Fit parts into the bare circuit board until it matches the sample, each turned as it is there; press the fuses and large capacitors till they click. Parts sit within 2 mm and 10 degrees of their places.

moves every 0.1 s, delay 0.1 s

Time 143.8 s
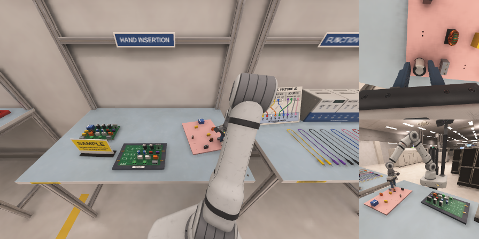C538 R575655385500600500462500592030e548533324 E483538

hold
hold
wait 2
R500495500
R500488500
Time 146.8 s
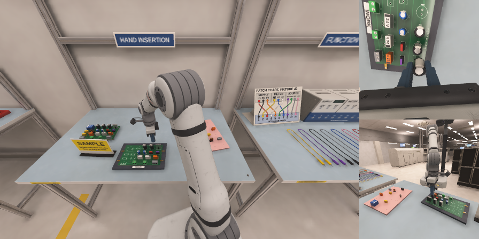C538 R456637379500600500479500598023e500529313 E483538

R450508497
R457513497
R470519498500501500500
R484522499
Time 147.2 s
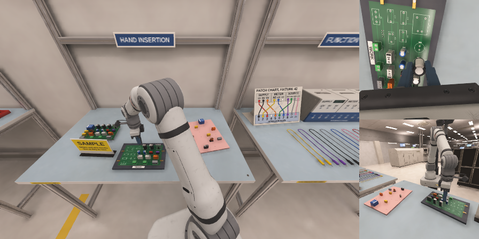C538 R436642377500600500481500598023e489535317 E483538

R494519500
R499513500
hold
hold
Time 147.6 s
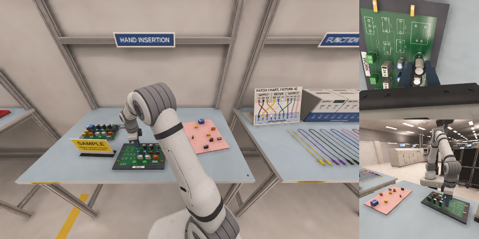C538 R433649377500600500481500598023e484539320 E483538

hold
R501500500
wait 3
R500504500
R499507500
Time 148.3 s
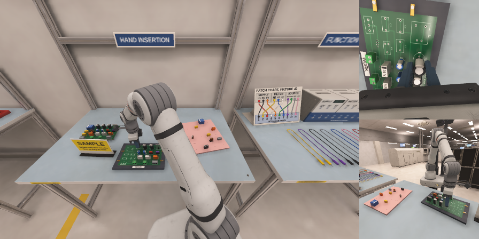C538 R434649377500600500481500598023e484539320 E483538

R499508500
R500507500
R500508500
R500508500
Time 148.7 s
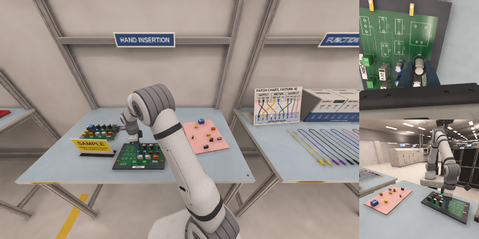C538 R433652377500600500481500598023e482540321 E483538

R500508500
hold
hold
R500502500
R500497500
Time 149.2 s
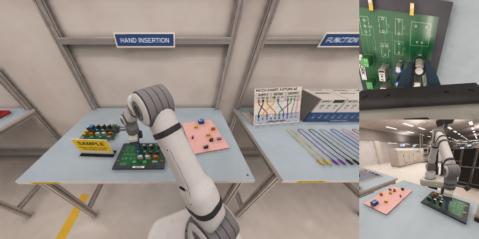C538 R433653378500600501481499598023e482541322 E483538

R500498500
R500501500
R500506501
R500508500
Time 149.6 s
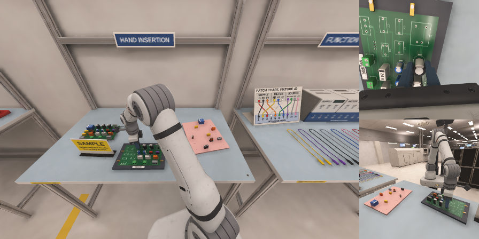C538 R433652377500600500481500598023e483540321 E483538

hold
hold
R500502501
R500497501
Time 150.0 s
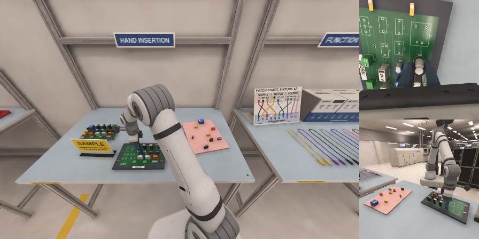C538 R433653378500600501481500598023e482541322 E483538

hold
R500500500
R500503500
R500503501
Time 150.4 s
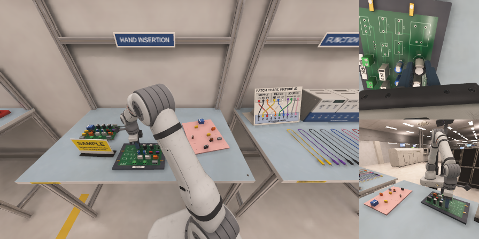C538 R433652377500600500481500598023e483540321 E483538

hold
R499501501
hold
R499501500
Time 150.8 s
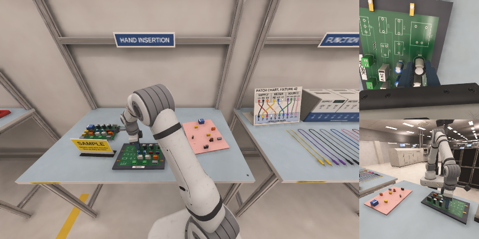C538 R433653378501600500481500598023e482541321 E483538

hold
R500501500
hold
R501501500
hold
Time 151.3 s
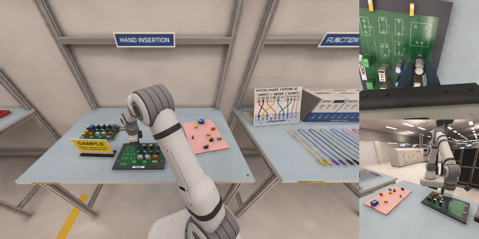C538 R433653377500600500481500598023e482540321 E483538

R501501501
hold
hold
R500501501
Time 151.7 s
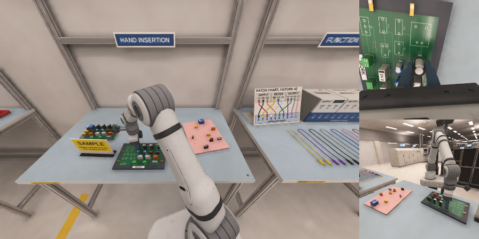C538 R433653378500600500481500598023e483540321 E483538

hold
R500504501
R500507500
hold
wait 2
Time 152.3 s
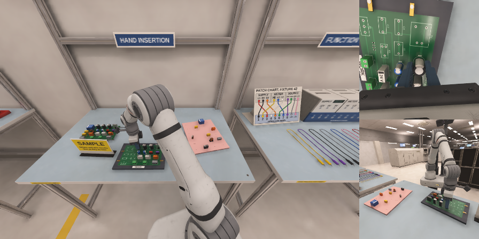C538 R433653378500600500481500598023e482541322 E483538

R500506501
R500508501
R500509501
R500508500
hold
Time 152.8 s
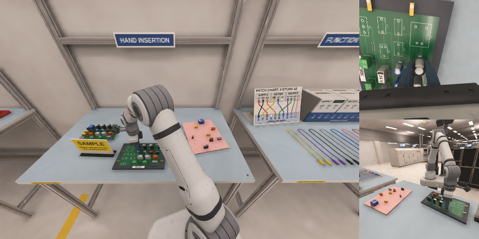C538 R433654378500600500481500598023e482541322 E483538

hold
R500504501
R500500501
R500499500
hold
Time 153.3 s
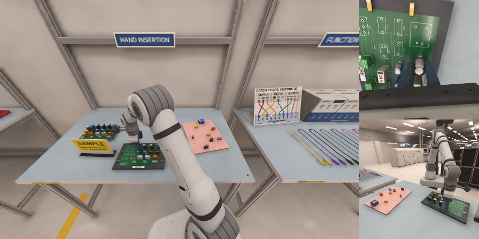C538 R433654377500600500481500598023e482541322 E483538

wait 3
R500498500
hold
hold
R500498500500500500510
R500498500500500500509
hold
hold
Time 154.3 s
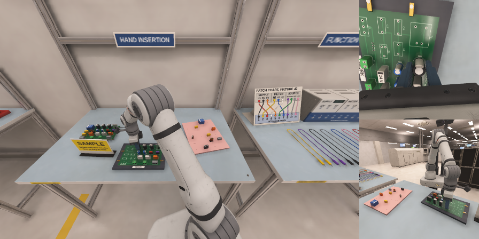C538 R433653377500600500481500598030e482541321 E483538

R500500500
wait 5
R500501500
hold
hold
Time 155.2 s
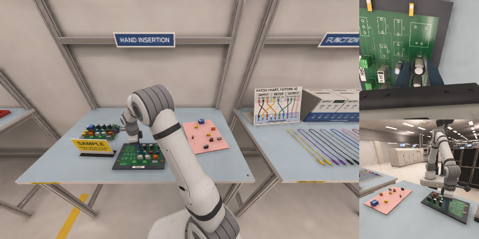C538 R433654378500600500481500598032e482541321 E483538

hold
R500488499
R503477500
R518475506
R535480512500500500494
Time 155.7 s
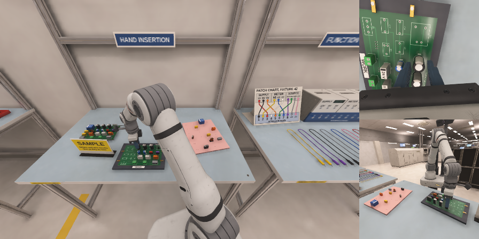C538 R433649377500600500481500598032e484539320 E483538

R545487516
R549493517
R551498518
R552500518
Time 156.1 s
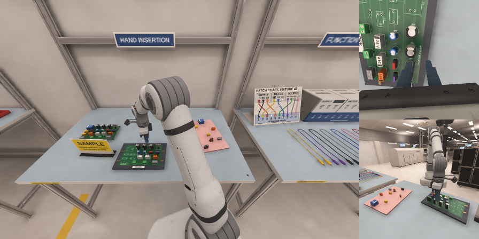C538 R451643384500600500481500598026e494534319 E483538

R551499518
R551499517
R551500518
R551500518500499500500
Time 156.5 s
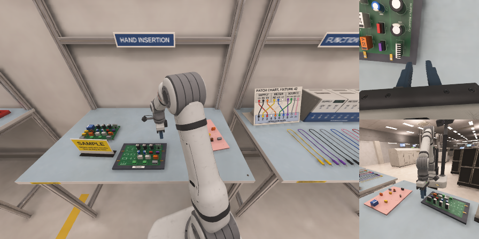C538 R473643391500600500481500598026e504532322 E483538

R551500518
R551500517
R551500517
R551500517
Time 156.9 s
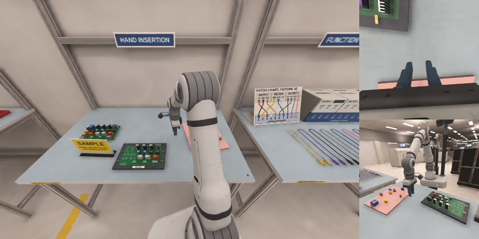C538 R498643400499600500480500598026e516532326 E483538

R551500518
R551500518
R551500518
R551500517
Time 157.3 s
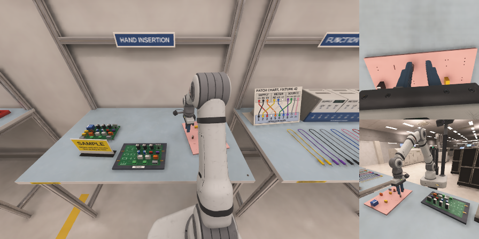C538 R518643407499600500480500598026e523534329 E483538

R551500517
R551500517
R551500518
R550501518
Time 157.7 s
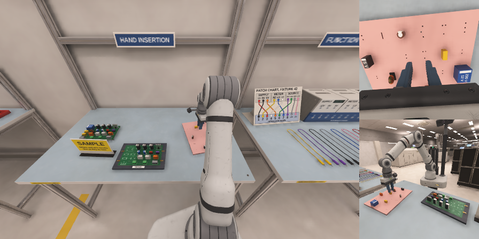C538 R543643415499600500480500598026e535540336 E483538

R548503517
R544505515
R535509511
R525512508
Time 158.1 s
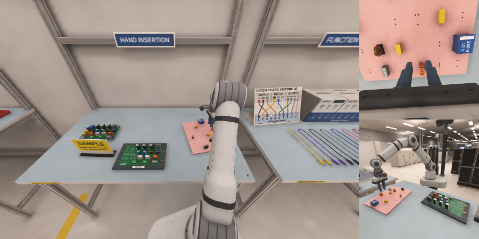C538 R560644421499600500480500598026e542545341 E483538

R513512504
R504510502
R500506500
hold
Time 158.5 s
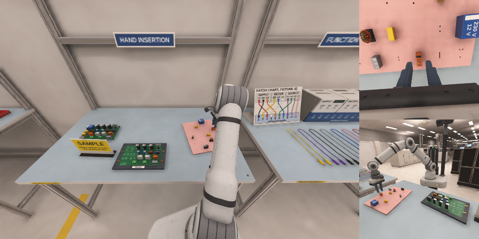C538 R567649424499600500480500598026e546550344 E483538

hold
hold
R499500500
hold
R499500500
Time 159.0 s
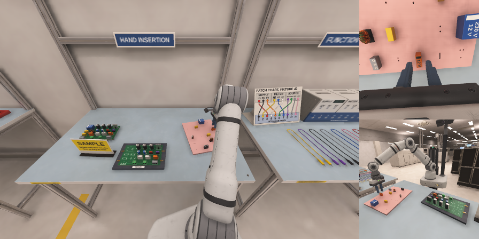C538 R567649424500600500480500598026e546550344 E483538

R499500500
hold
hold
hold
R500505499
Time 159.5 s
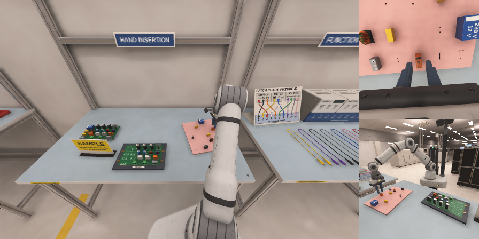C538 R567649424500600500480500598026e546550344 E483538

R499511499500499499500
R499514500
R499513500
R500510500
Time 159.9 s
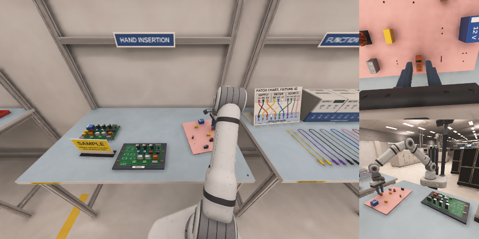C538 R567653424500600500480500598026e546551345 E483538

R501506500
R500503500
hold
hold
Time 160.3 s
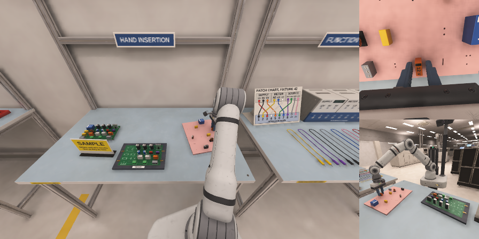C538 R567656424500600500480500598026e546552346 E483538

R500499500500500500474
hold
hold
hold
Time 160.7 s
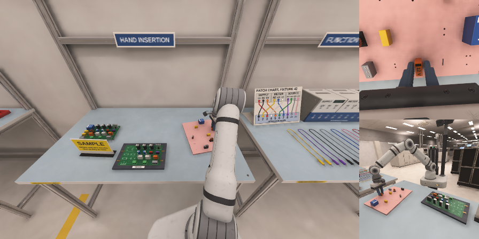C538 R567656424500600500480500598015e546552346 E483538

hold
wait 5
R501500499
hold
hold
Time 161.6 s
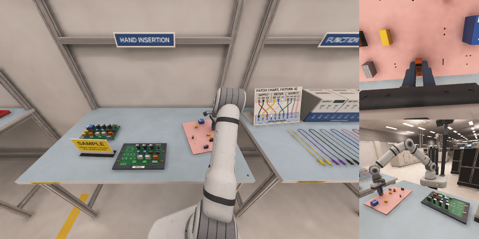C538 R567656424500600500480500598011e546552346 E483538

hold
R500494500
R499486500
R494472497
R487463493
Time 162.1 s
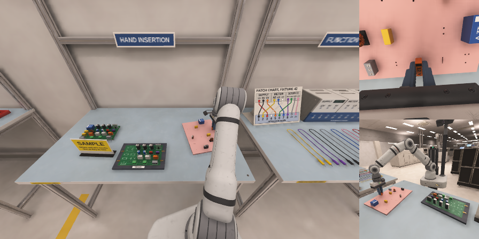C538 R566652423500600500480500598011e545549344 E483538

R472465487
R459474481
R451485477500501501500
R449494476500502501500
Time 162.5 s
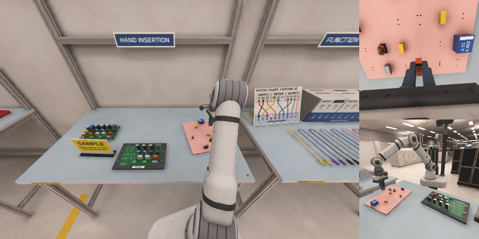C538 R553639417501600500480500598011e536538334 E483538

R449498476499502500500
R448499476499502500500
R448500475500503501500
R448500475500503501500
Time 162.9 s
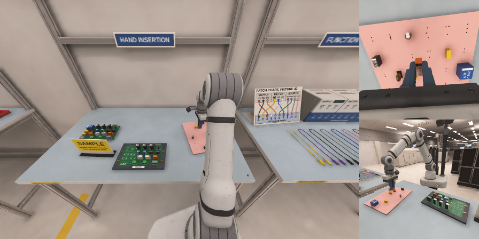C538 R533638408501600500483500598011e529533328 E483538

R448499476500503501500
R448499476500503501500
R448500475500503500500
R448500475499503500500
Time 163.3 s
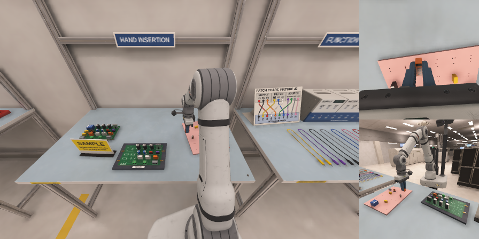C538 R511638397500600501487499599011e520529321 E483538

R448499476499503501500
R449499476500503501500
R449500476500503501500
R448500476500503501500
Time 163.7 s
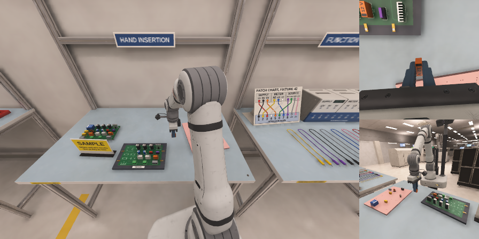C538 R485638385501600500492500600011e510527314 E483538

R448500475500503500500
R448500475499503500500
R448500475499503501500
R448500476500503501500
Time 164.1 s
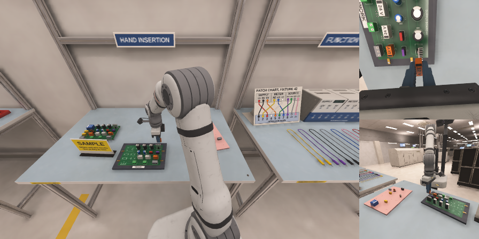C538 R466639376501600500497500600011e503527311 E483538

R448500476500502501500
R449502476500502501500
R451507477
R455511479
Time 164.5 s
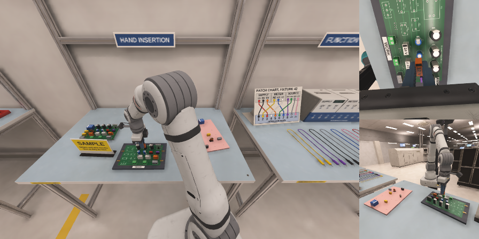C538 R441639364500600501501499600011e491529308 E483538

R468518485
R482523492
R493520497
R498514499
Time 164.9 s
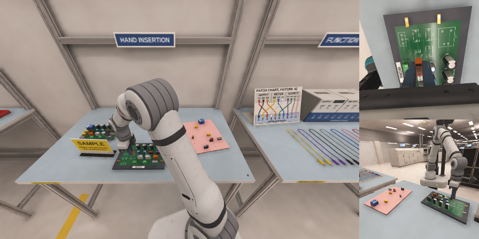C538 R429646359500600500501500600011e484533309 E483538

R500506500
R501502500
hold
hold
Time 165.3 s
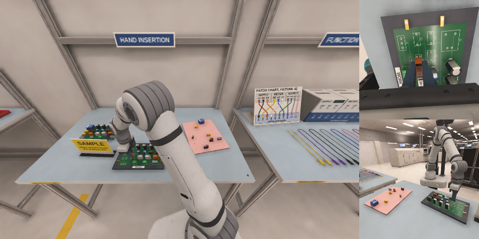C538 R428650358500600500501500600011e483534310 E483538

R501504500
R501509500
R501509500
R500507500
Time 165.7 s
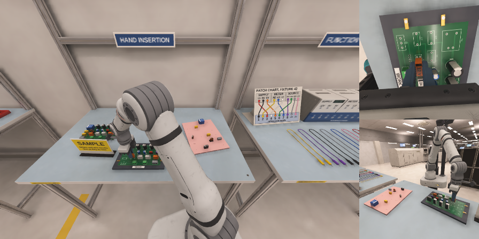C538 R429652358500600500501500600011e482535311 E483538

R500507499
R500507499
R501504500
hold
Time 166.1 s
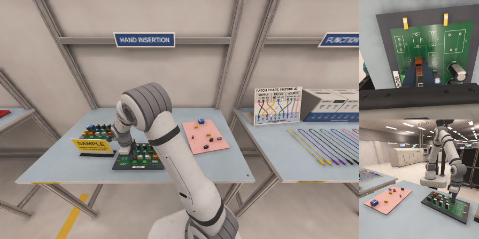C538 R429655358500600500501500600011e481536312 E483538

hold
R500502500500500499510
R500502500500500499508
hold
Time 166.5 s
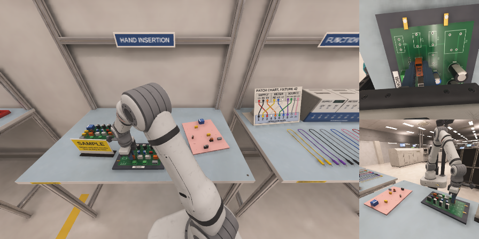C538 R429656358500600500501500600018e481536312 E483538

hold
R501499500
hold
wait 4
R500488500
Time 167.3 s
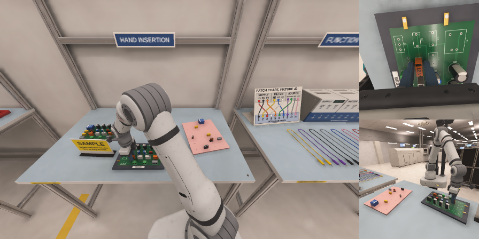C538 R429656358500600500501500600019e480536312 E483538

R503476501
R518471505
R534474510500500500506
R545482513
